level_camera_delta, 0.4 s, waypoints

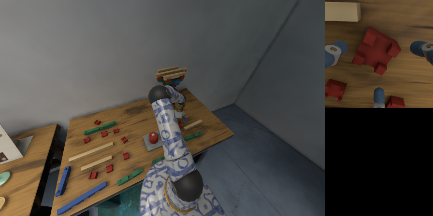R 131 739 576, 1 100 0, -100 1 1, 94, tips 0 -55 147, 47 28 147, -47 28 147. Base. Head -24 45. Camera 802, 0 70 71, 100 0 0

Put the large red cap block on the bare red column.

R501515499500499500498t500502500i499499500m501499500 B500500500
